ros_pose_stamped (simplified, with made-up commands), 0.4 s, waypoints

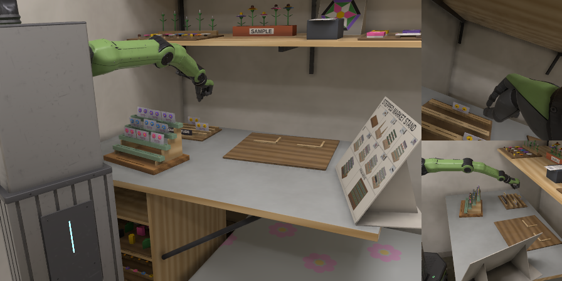R 343 -873 177, 36 -17 -92, 26 -93 27, 0, tips 20 37 124, 21 56 125, 6 34 78, -10 33 67. Base. Camera -1096 331 559, 72 -63 -30, -66 -75 -3
pose: {position: {x: 0.3431, y: -0.8732, z: 0.1768}, orientation: {x: 0.967, y: 0.156, z: 0.167, w: 0.114}}
gripper: {position: 0.0000}
thumb: {thumb_x: 0.0203, thumb_y: 0.0371, thumb_z: 0.1245}
index: {index_x: 0.0211, index_y: 0.0565, index_z: 0.1251}
middle: {middle_x: 0.0056, middle_y: 0.0337, middle_z: 0.0782}
ring: {ring_x: -0.0097, ring_y: 0.0329, ring_z: 0.0668}
base: {forward: 0.0000, left: 0.0000, turn_left: 0.000}

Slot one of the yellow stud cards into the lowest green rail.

pose: {position: {x: 0.3435, y: -0.8728, z: 0.1053}, orientation: {x: 0.967, y: 0.157, z: 0.166, w: 0.115}}
thumb: {thumb_x: 0.0202, thumb_y: 0.0373, thumb_z: 0.1244}
index: {index_x: 0.0209, index_y: 0.0560, index_z: 0.1251}
ring: {ring_x: -0.0098, ring_y: 0.0331, ring_z: 0.0665}
